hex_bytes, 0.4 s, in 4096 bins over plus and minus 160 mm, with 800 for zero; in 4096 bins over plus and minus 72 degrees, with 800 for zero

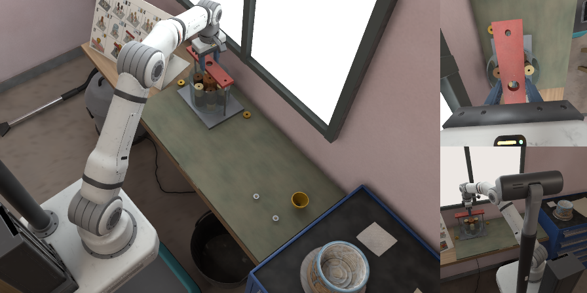R -33 1062 1043, 0 100 0, -82 0 -57, 47. Base. Camera 1285, 0 84 55, 100 0 0

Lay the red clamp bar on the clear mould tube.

80980687B800800800A8C800800800
